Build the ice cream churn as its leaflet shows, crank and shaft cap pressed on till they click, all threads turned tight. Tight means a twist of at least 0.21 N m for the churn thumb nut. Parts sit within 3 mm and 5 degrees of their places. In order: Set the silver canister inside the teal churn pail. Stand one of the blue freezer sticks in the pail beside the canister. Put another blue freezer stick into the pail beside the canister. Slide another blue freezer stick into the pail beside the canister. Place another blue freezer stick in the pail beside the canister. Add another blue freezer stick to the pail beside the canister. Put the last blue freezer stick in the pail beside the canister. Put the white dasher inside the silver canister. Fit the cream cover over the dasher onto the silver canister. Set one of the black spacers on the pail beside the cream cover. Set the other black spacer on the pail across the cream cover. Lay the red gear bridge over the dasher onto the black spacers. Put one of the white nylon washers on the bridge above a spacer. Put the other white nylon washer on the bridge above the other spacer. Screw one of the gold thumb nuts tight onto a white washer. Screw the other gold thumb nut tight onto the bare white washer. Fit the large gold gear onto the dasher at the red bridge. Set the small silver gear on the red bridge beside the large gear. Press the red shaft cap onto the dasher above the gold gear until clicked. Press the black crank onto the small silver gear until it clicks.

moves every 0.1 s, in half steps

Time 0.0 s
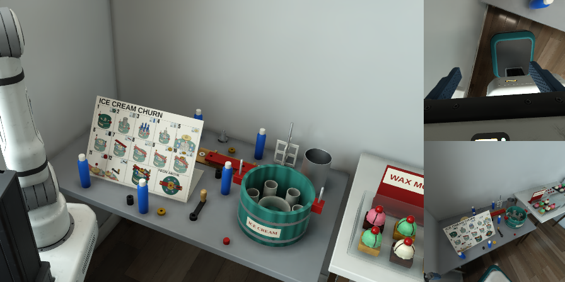C537 R358695523500600500600500497110e398593452

hold
R500494500
R500482500e500482500
R500466500e499464501
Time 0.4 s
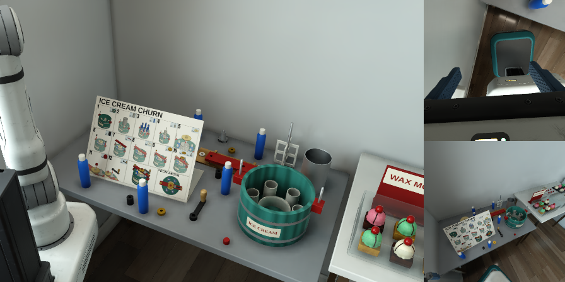C537 R358692523500600500600500497110e399592451

R500454500e500456500
R500450500e501458496
R500452500e501458496
R500456500e500458500
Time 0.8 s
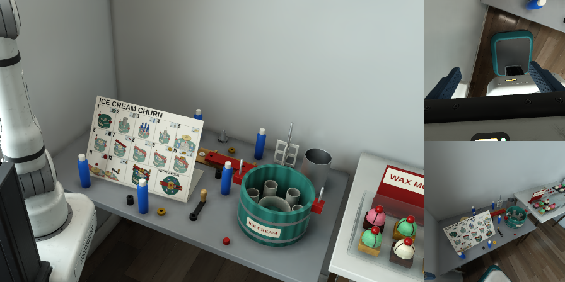C537 R358682523500600500600500497110e399582451

R500458500e500458500
R500460500e500458500
R500468500e499458504
R500484500e497470506
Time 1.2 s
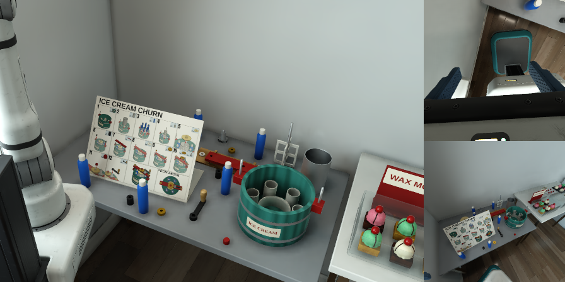C537 R358674523500600500600500497110e399573451

R500496500
hold
hold
hold
hold
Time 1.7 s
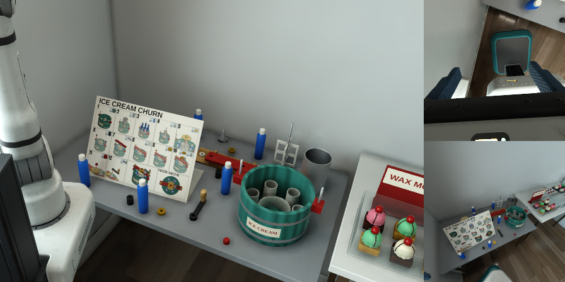C537 R358674523500600500600500497110e398572452

B500500498
B500500492
B500500485
B500500475
R501500501 B500500466
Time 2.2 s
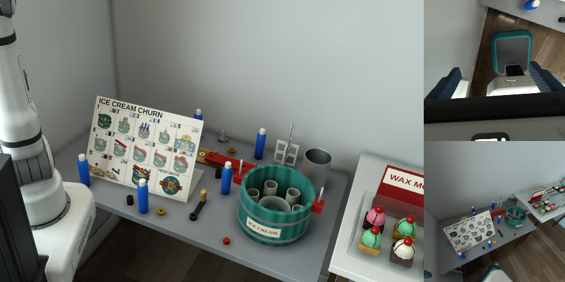C537 R360674524500600500600500495110e399572452

B500500456
B500500448
B499500440
B499500432
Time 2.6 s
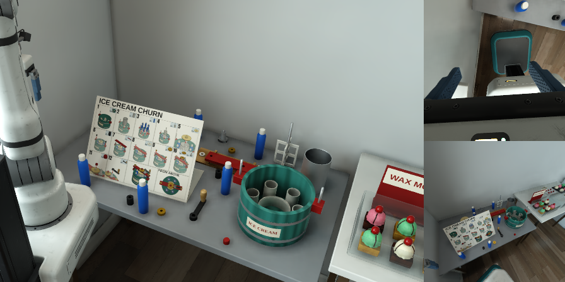C537 R368674527500600500599500485110e400572451

R501500498 B500500425
B500500417
R502500501 B500500409
B500500402
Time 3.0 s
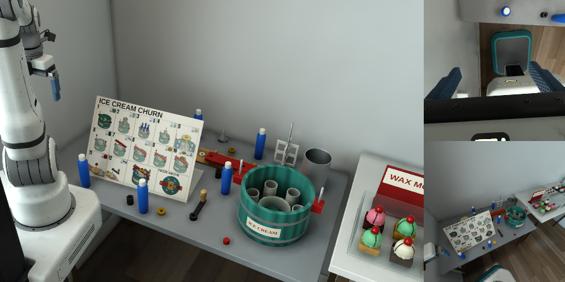C537 R383674530500600500595500470110e402572451

B500500396
R504500502 B499501391
R500500500500502500500 B498501387
B501498385
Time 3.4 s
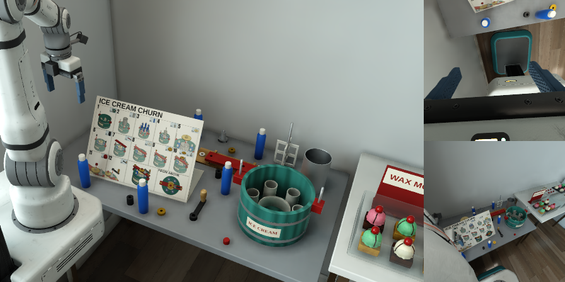C537 R403674531500600500586500449110e404572449

B502498382
B498502384
B499500384
B501495391
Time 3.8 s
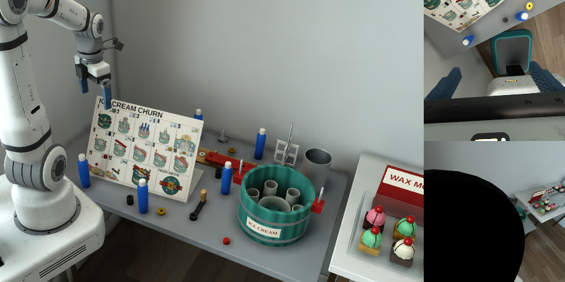C537 R426674527501600500569500428110e407572447

B500498389
B498501387
R482498504 B501495393
B501493395
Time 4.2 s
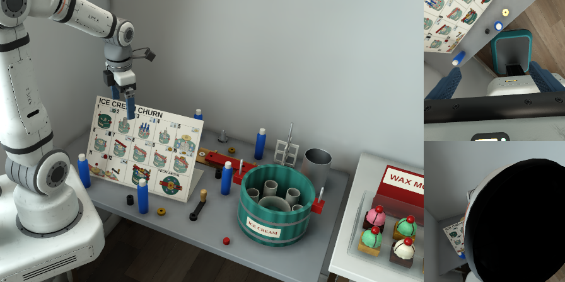C537 R449674516501600500548500412110e410572444

B498499399
B499497398
B501491407
B499494408
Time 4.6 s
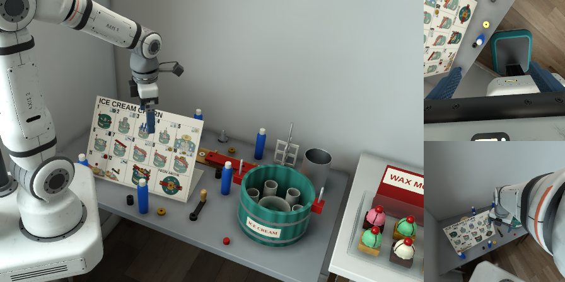C537 R468674501500600500526500404110e411572442

B498496409
B500491418
B499491424
R505500494 B497494429
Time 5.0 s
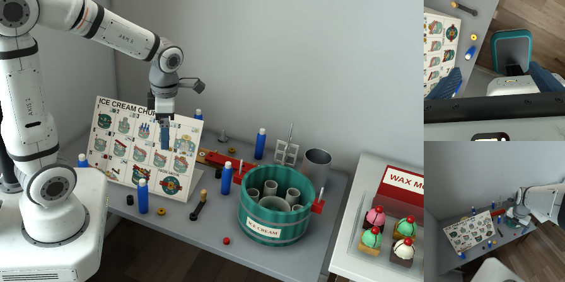C537 R480674486500600501507501400110e411572440

B498492432
B499489442
B497491449
B496492453
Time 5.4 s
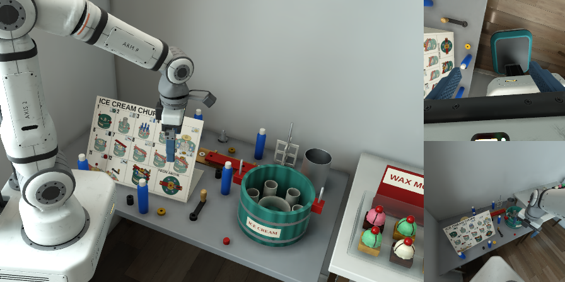C537 R485674475500600501492501400110e412572439

B497490462
R504500496500498500500 B496490467
B496490474
hold
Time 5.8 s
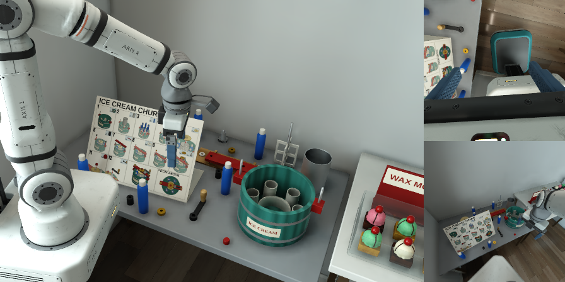C537 R487674471500600500487500401110e412572438

B499489489
R503502497 B504489492
B512490496
B519490503
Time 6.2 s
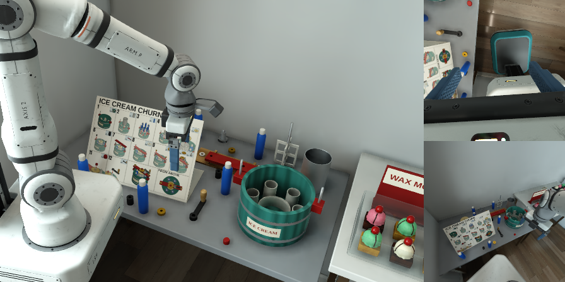C537 R491674466500600500483500402110e415572436

B526491512
B531492517
B536493518
B541494518
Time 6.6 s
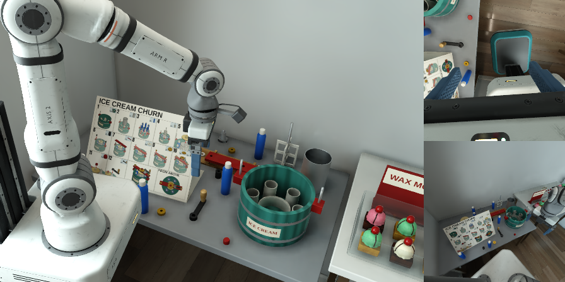C537 R505674462500600500482500402110e429572433

B545495518
B548495518
B551496518
B552497518
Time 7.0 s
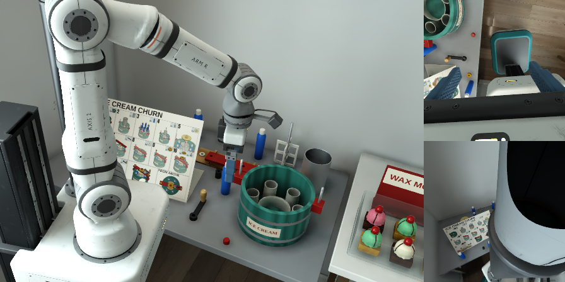C537 R526674458500600500482500402110e449572429

B553497518
B553498518
B551499518
B548500518
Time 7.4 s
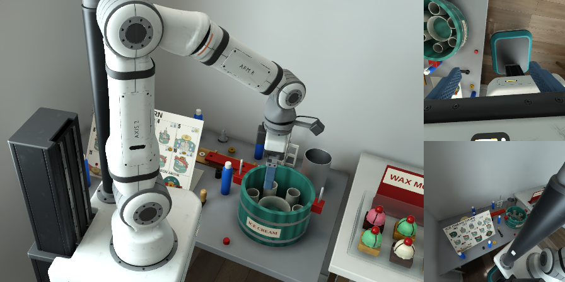C537 R549674454500600500482500402110e472572425

B546500517
B542501517
B537501517
B532502516
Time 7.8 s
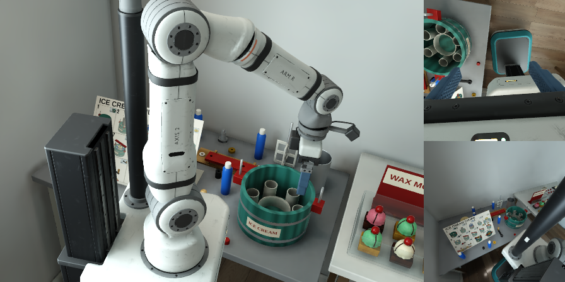C537 R567674451500600500482500402110e490572421

B526502515
B520502513
B513503510
B506503509
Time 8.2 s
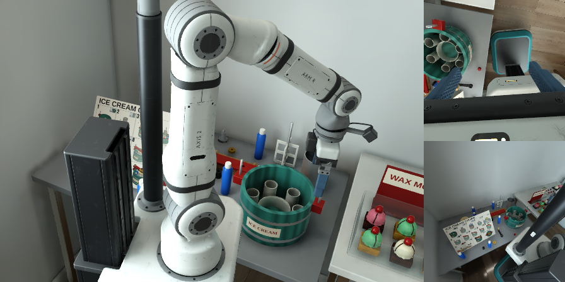C537 R575674450500600500483500401110e498572420

B502503509
B500503513
B500504519
R502500501 B500504527
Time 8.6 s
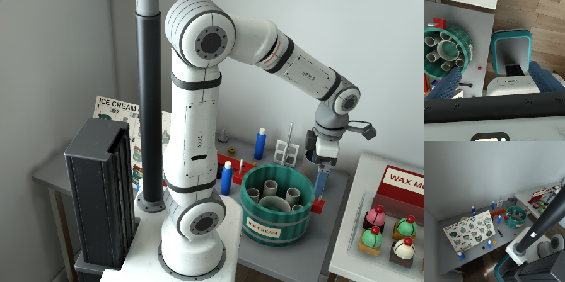C537 R574674452500600500486500401110e499572420

B500504536
R499500502 B500504546
B500504555
B500504563
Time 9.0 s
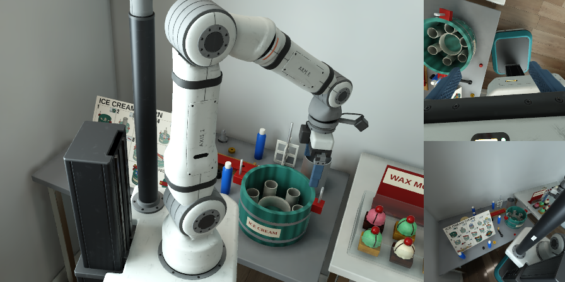C537 R571674460500600500494500400110e499572421

B501504571
B501504579
R499500501 B500504585
B500504593
